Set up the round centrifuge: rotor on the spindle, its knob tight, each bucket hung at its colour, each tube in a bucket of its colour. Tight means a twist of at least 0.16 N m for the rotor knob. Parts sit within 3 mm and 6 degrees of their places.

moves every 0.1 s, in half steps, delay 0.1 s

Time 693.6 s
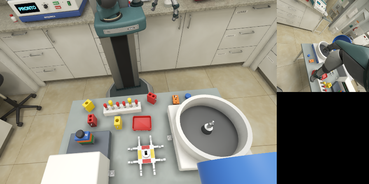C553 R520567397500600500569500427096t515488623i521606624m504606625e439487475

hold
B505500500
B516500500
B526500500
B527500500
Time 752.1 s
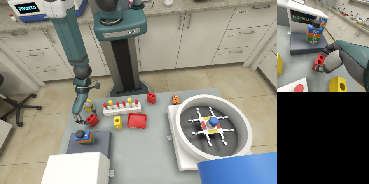C553 R427654325527594479437500422041t515518625i523574625m507574625e435521386

R500500500498500500500
hold
R500500500500500500500
R502496500t501508499i500497500m499496500
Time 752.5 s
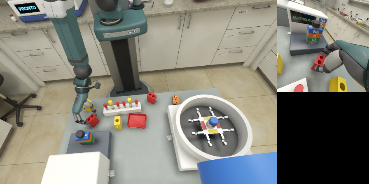C553 R427654325527594478437500423041t515518625i523574625m507574625e435521386

R511476498500498500500t502512498i500495500m499494499
R521454496500496500500t502513498i500494500
R546434492500490500500i500493499m500493498
R572424486500484500500t500513498
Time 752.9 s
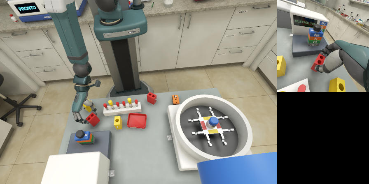C553 R431647324528594479439500421040t516519625i524574626m506574625e439514391

R586422483500482500500
R593424482500480500500
R599430481500480500500
R606438478500478498500
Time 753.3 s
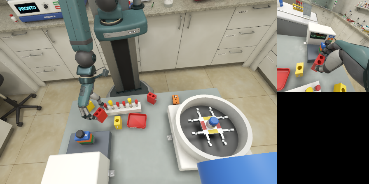C553 R449630321530594483451500413039t515519625i524573625m506574625e449504400

R614452478500478498500
R618464477500476498500
R620474477500476500500
R622480477498478498500
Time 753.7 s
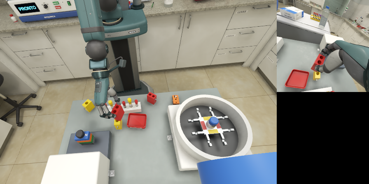C553 R473620316533594488466500406039t515519625i524573625m506574625e458502403

R622484479498478498500
R624486480500478498500
R624486478500480498500
R622486477500480498500
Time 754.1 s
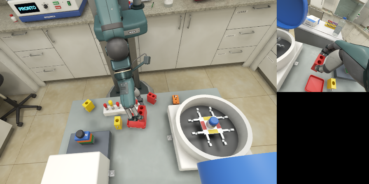C553 R499617312535593494482501402039t515519625i524573625m506574625e468505401

R622484479498480500500
R622484479498482498500
R620484479500484498500
R615486480500484498500
